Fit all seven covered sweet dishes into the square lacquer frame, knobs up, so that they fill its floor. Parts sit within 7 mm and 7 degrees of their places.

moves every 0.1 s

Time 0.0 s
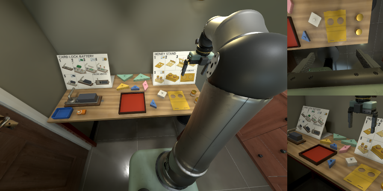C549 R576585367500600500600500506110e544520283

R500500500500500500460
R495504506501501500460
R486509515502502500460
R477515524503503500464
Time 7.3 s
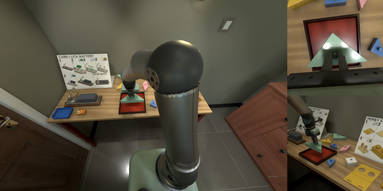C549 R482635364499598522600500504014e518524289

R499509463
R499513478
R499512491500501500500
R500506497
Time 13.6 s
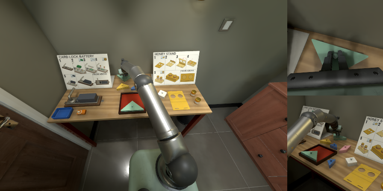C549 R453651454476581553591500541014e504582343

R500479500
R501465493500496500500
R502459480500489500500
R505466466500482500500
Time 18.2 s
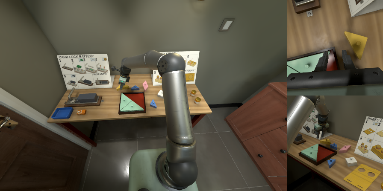C549 R456638398471595504515501599036e527550330

R491506548496529485500
R492510539496524488500
R495514525498516492500
R498511513499509495500
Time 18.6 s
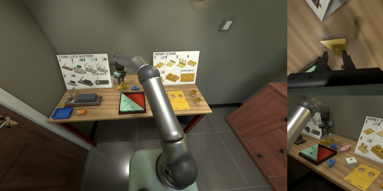C549 R453641413488599505547501588036e509567337

R499506506
hold
hold
hold
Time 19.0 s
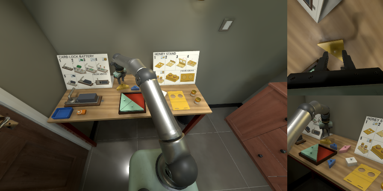C549 R453643416492600505551500586036e507570338

R501509500
R501517500
R500519500
R500515500
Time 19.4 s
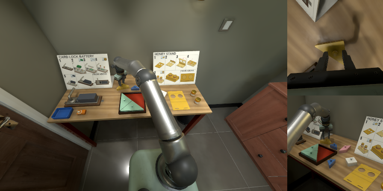C549 R453650416492600505551500586036e507571339

R500511500
R500507500
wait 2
R500500500
hold
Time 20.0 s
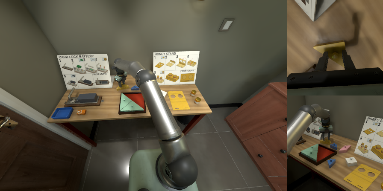C549 R453652416492600505551500586036e507573340

R500500500500500500464
hold
hold
hold
R500498500
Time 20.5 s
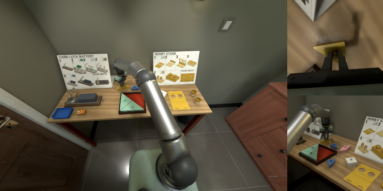C549 R453652416492600505551500586013e507572340

R500487500
R501474499500501500500
R508464494500506500500
R518462488500513500500
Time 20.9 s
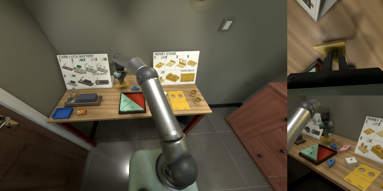C549 R455640414492600506557500582013e508567337

R530472481500520500500
R537486475499526500500
R541494472499529500500
R542497472500529500500
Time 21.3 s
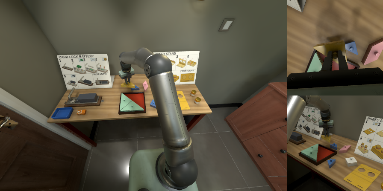C549 R470634405494599508582500558014e517547326

R542499472500529500500
R542500472499530500500
R541503473499528499500
R536507476500525499500
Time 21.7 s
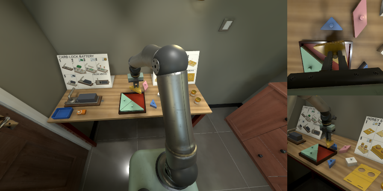C549 R488635392498599510599500516014e523535313

R524511483500517500500
R512513491499509500500
R505509497
hold
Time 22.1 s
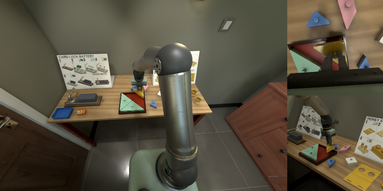C549 R495640387500600510600500499013e524533310

R500500500
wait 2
R500503500
R500508500
R500512500
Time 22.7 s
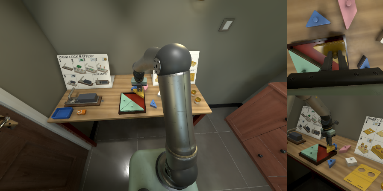C549 R495641387500600510600500499013e523534311

R500514500
R500515500
R500514500
R500511500
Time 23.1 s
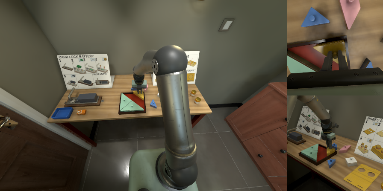C549 R495648387500600510600500499013e522536314

R500507500
R500503500
hold
hold
R500500500500500500522
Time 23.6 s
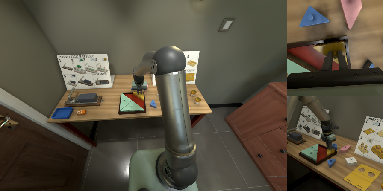C549 R495650387500600509600500499013e522537315

hold
hold
hold
R501494501500501500500
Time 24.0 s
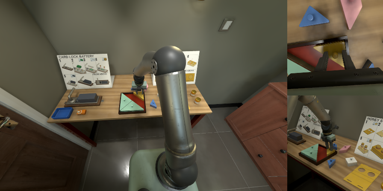C549 R495650387500600510600500499035e522537315

R501482502
R505476511499505500500
R511477527498512500500
R515485539497517500500
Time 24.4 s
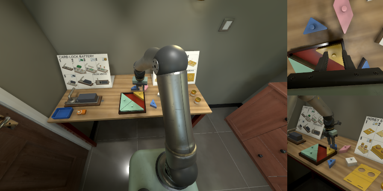C549 R498641394501600508599500489035e523536315

R517494543496519501500
R517501543496519501500
R516504542496519501500
R513508534497515501500
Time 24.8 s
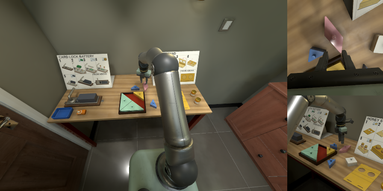C549 R505640412501600501592499461035e523549329

R509511522499510501500
R505509510500505501500
R501504503
hold
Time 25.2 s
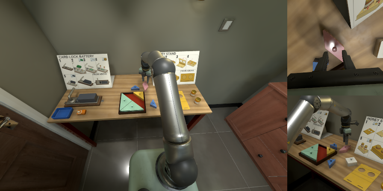C549 R508643418500600499588500452035e524556335

hold
R500500500
R500505500
R500513500
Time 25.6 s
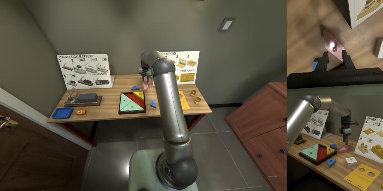C549 R508644419500600500588500453035e523556335

R500518500
R500517500
R500513501
R500509500
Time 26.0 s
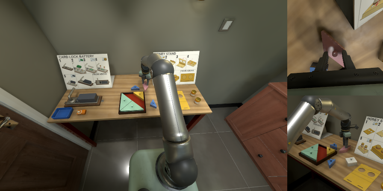C549 R508651419500600500588500453035e523558336

R500504500
R500501500
hold
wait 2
R500500500500500500464
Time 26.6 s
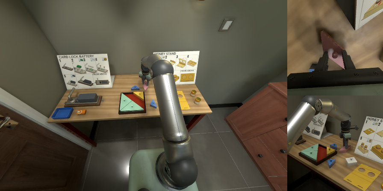C549 R508652419500600500588500453035e523559337

hold
hold
hold
R500493500
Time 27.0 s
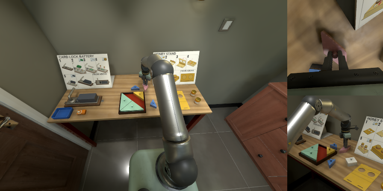C549 R508652419500600500588500453014e523559337

R500481500
R496469496500495500500
R488462489500487500500
R479466482500477500500
